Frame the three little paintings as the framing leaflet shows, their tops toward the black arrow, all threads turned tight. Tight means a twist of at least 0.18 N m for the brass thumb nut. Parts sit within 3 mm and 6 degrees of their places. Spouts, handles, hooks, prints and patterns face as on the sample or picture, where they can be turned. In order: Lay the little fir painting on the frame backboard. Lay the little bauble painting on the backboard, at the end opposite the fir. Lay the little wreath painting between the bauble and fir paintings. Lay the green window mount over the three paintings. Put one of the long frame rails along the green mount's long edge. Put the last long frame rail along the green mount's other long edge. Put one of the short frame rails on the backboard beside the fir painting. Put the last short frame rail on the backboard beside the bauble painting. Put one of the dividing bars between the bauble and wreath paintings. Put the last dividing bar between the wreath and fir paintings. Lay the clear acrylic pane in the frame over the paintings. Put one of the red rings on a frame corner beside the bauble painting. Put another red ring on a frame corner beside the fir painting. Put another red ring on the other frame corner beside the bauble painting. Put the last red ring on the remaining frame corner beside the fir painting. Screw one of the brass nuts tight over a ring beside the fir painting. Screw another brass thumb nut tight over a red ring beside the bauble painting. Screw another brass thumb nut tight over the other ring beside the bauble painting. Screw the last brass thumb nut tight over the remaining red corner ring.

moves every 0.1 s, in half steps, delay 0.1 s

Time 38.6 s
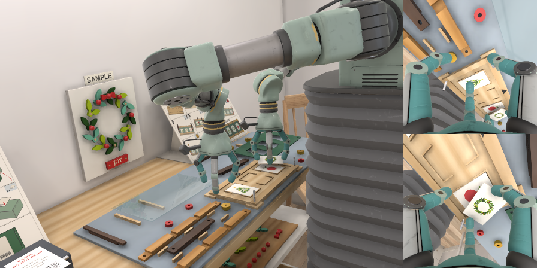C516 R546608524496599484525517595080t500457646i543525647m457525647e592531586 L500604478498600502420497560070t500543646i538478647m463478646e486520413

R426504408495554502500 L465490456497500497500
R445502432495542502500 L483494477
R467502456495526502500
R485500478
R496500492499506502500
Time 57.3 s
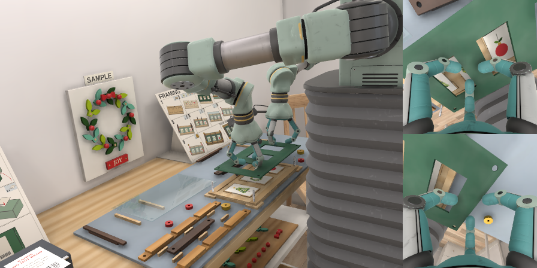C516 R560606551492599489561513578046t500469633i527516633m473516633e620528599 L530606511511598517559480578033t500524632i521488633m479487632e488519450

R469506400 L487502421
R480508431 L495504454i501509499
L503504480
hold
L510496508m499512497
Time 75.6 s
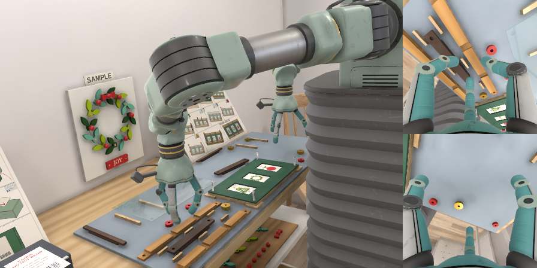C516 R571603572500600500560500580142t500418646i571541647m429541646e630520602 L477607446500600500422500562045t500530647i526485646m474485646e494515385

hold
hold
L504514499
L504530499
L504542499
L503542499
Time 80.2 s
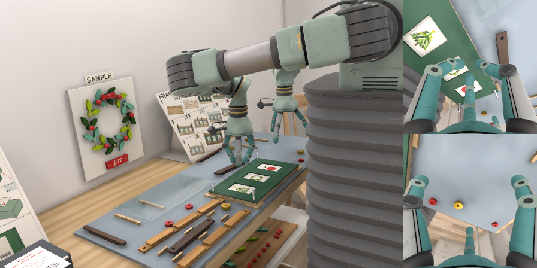C516 R571603572500600499560501580142t500418646i571541647m429541646e630521602 L521604518496600503420495560022t500519647i516490647m484491646e491525456

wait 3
L499496496
L498496493
hold
L499498496
hold
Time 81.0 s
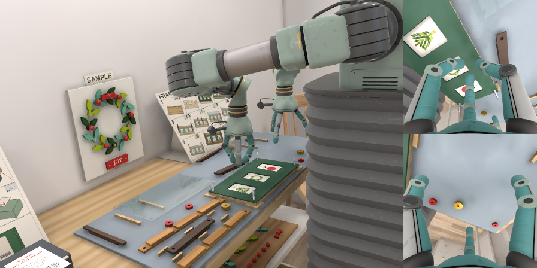C516 R571603572500600499560501580142t500418646i571541647m429541646e631521602 L521604517496600503420495560022t500519647i516490647m484491646e491525456

hold
L490498480500502500500t500506500i505497500m494497500
L475500457t500512500i510494500m489494500
L452500424498504499500t500510500i509495500
L434502398
L420502377499504497500e472480369
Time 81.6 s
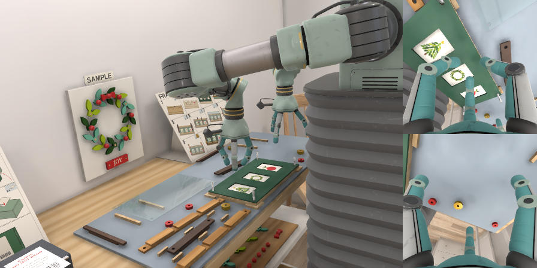C516 R571603572500600499560501580142t500418646i571541647m429541646e630521602 L516604510496600503421495561042t500529647i525486647m475486646e489525451

L414504364499506497500
L412504359499506497500
L410504356499506497500
L410504356497506497500
L410504358
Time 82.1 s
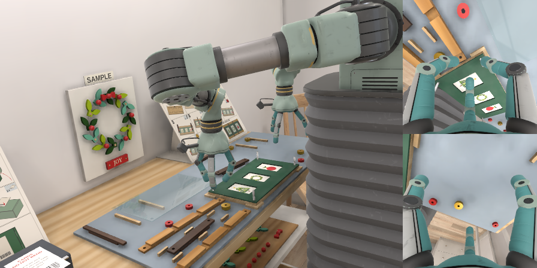C516 R571603572500600499560501580142t500418646i571541647m429541646e631521602 L499605484498600502423497564045t500530647i526485647m473485646e485521422

L414504364496506499500
L421504375
L436502399498504499500
L454500425e517486446
L473498457
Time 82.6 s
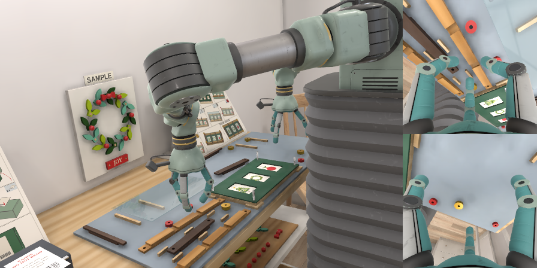C516 R571603572500600500560501580142t500418646i571541647m429541646e630521602 L483607458500600501425499567045t500530647i526485647m473485646e489518396

hold
hold
hold
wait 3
L506498502
hold
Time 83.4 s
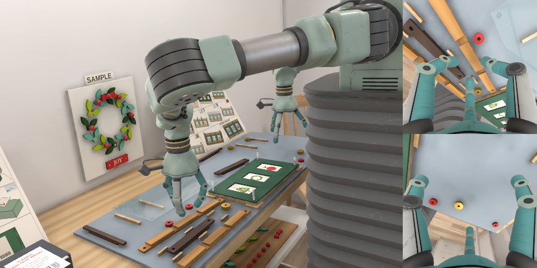C516 R571603572500600500560500580142t500418646i571541647m429541646e630521602 L480607454500600500426500567045t500530647i526485647m473485646e491516392

hold
hold
L502496501500502500500
hold
hold
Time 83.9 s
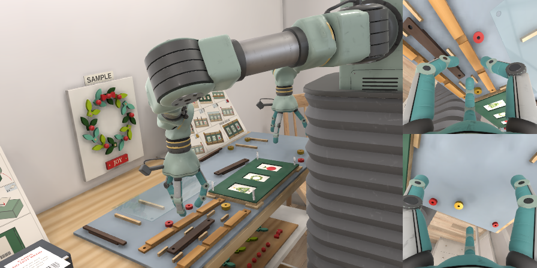C516 R571603572500600500560500580142t500418646i571541647m429541646e630521602 L480607455500600500426500567045t500530647i526485647m473485646e491516392

L503514499
L503530499
L503542499
L503542499
L503538499
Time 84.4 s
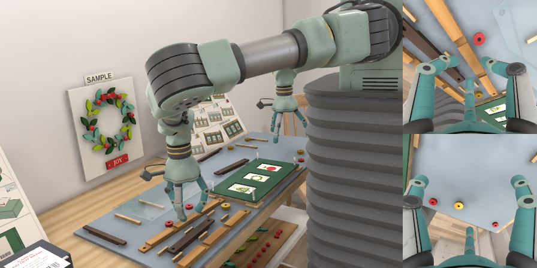C516 R571603572500600500560500580142t500418646i571541647m429541646e630521602 L480612455500600500426500567045t500530647i526485647m473485646e490518393

L503532499
L503520499
Lt500495500i496503500m503502500
Lt500489500i490506500m510506500
L502498501t500496499i498501499m503502500
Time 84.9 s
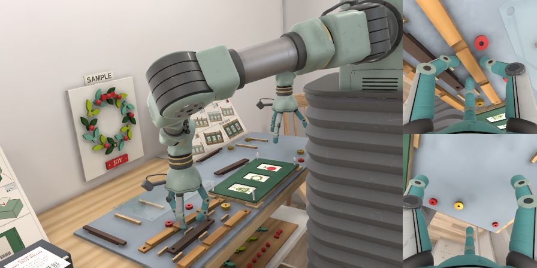C516 R571603572500600500560500580142t500418646i571541647m429541646e630521602 L481617455500600500426500567041t500528647i525486647m475485646e490522395

Lt500495498i493504497m506503498
L502494501t500495497i493504496m505503497
L502478501
L502458501i497503499
L507436509
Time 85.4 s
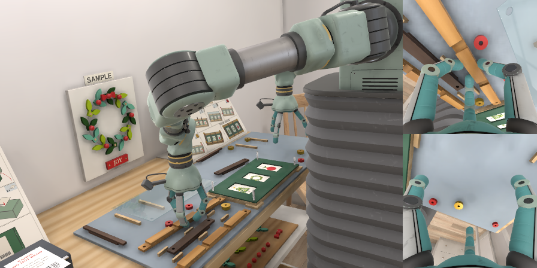C516 R571603572500600500560500580142t500418646i571541647m429541646e630521602 L480616455500600500426500567028t500523646i517489645m482488645e490521395

L518426521i499503500m501503500
L537436553500498500500t500495499
L556454581
L572476608501496503500e472502605
L582488622501496503500t500494498i499504499m501504499
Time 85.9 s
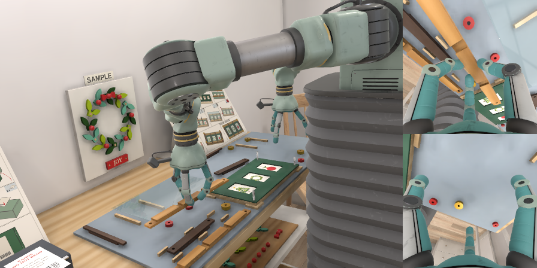C516 R571603572500600500560500580142t500418646i571541647m429541646e630521602 L486604463500600500426500567028t500523646i517489645m482488645e489517397

L587494628501494503500
L588498628502494501500
L590498629504494501500
L590498629504494501500
L588498628503494503500
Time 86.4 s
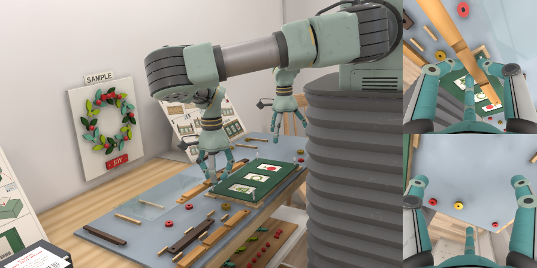C516 R571603572500600499560501580142t500418646i571541647m429541646e630521602 L503604489498600501423498564028t500523646i517489645m482489645e485520422

L587498628
L583498620503496503500
L575496611504496501500e536512627
L561496587i500505499
L544496562502498501500
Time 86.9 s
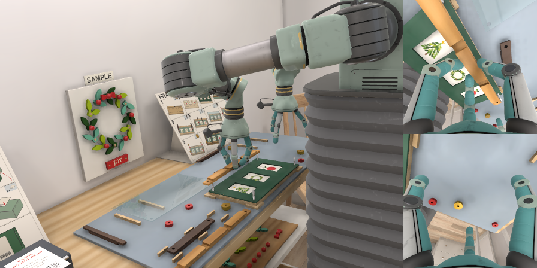C516 R571603572500600499560501580142t500418646i571541647m429541646e630521602 L519604514496600502421496561028t500523646i517489645m482489645e489524451

L526498535502498501500
hold
Lm500504499
hold
hold
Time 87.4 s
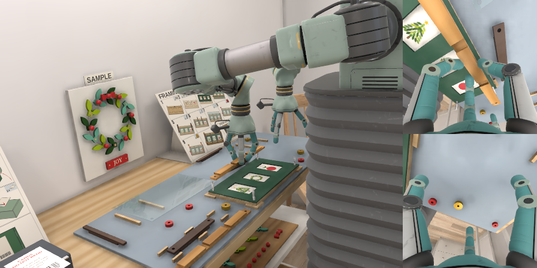C516 R571603572500600499560501580142t500418646i571541647m429541646e630521602 L524604521496600503420495560028t500523646i518490645m482489645e492525460

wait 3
L498496495
hold
hold
L499498496
hold
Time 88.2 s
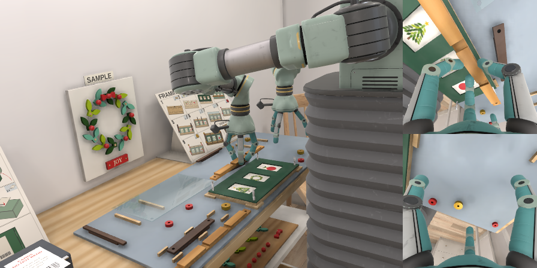C516 R571603572500600499560501580142t500418646i571541647m429541646e630521602 L523604521496600503420495560028t500523646i518490645m482489645e492525460

hold
L492502493496498499500
L482506491494496498500
L482508491
hold
L498506495
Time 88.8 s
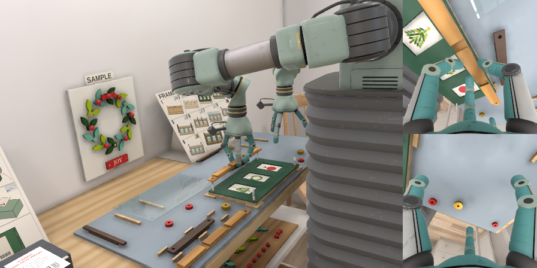C516 R571603572500600499560501580142t500418646i571541647m429541646e630521602 L521605520497600501419497559028t500523646i518490645m482489645e492525460

L499510496
L501510496
hold
hold
hold
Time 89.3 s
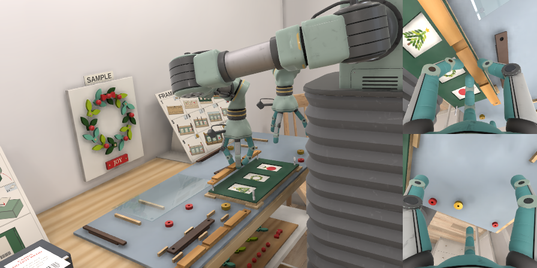C516 R571603572500600499560501580142t500418646i571541647m429541646e630521602 L521607520497600501419497559028t500523646i518490645m482489645e492526459

L500508500498500499500
L499520502
L499530502496500499500
L498532499
L499522497
L499512497t500495498i500503500m500503500
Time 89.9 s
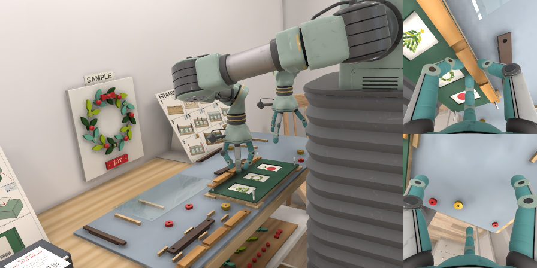C516 R571603572500600499560501580142t500418646i571541647m429541646e630521602 L521612520498600499419499559028t500523646i518490645m482489645e493529461

Lt500498499i500501500m500501500
Lt500501500i501500500m499500500
Lt500502500i502499500m498499500
Lt500504500i503499500m496499500
Lt500505500i504498500m495498500
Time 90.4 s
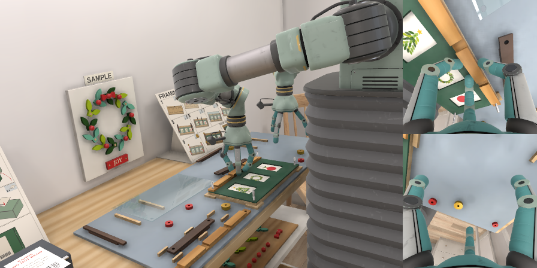C516 R571603572500600499560501580142t500418646i571541647m429541646e630521602 L521613520498600499419499559031t500525646i519488646m481487645e494530461

Li507498500m494498500
Li506498501m494498501
L501494498t500501500m497499501
L501486498m498499501
L501472496t500501500m498499501
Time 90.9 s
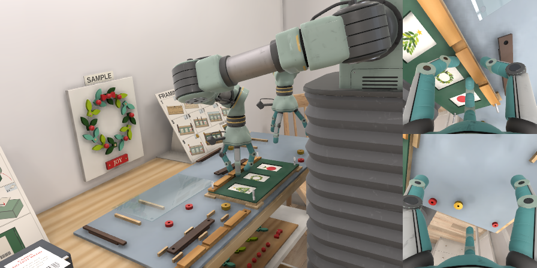C516 R571603572500600499560501580142t500418646i571541647m429541646e630521602 L520613520498600499419499559043t500529647i526485647m474485646e494530461

L501454492m499500500
L497442478
L487452440501502498500
L477472397
L467492359
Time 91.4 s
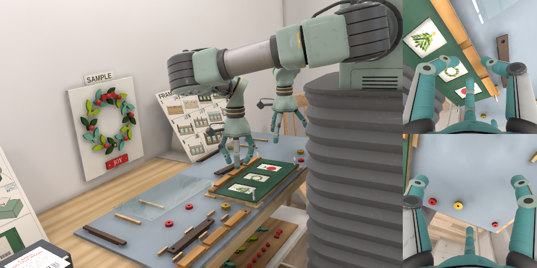C516 R571603572500600499560501580142t500418646i571541647m429541646e630521602 L519605516498600499420499559044t500530647i526485647m473485646e491525458

L463502341
L461504334
L463504332501502498500
L463504332
L463504332
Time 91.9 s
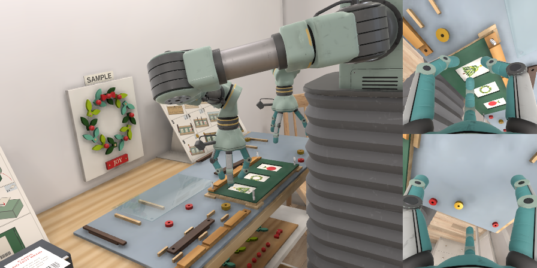C516 R571603572500600499560501580142t500418646i571541647m429541646e630521602 L512605484499600500420499560044t500530647i526485647m473485646e485523428

L463504332e528476323
L463504332
L465502339500502500500
L467502351
L476502381
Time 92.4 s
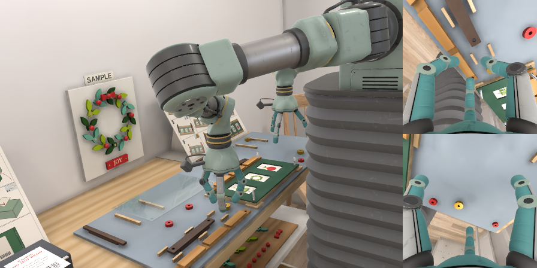C516 R571603572500600499560501580142t500418646i571541647m429541646e630521602 L504606451499600500421499561044t500530647i526485647m473485646e491518391

L482500413
L490500450498500499500
hold
hold
hold
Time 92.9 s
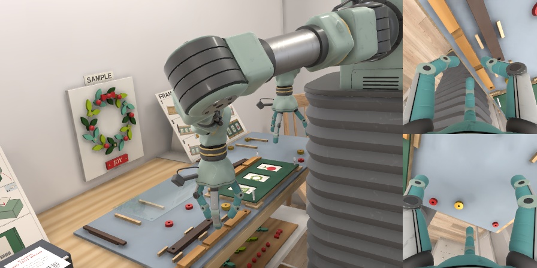C516 R571603572500600500560500580142t500418646i571541647m429541646e630521602 L501607437500600500421500561044t500530647i526485647m473485646e500516374

hold
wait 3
L504496501
hold
hold
hold
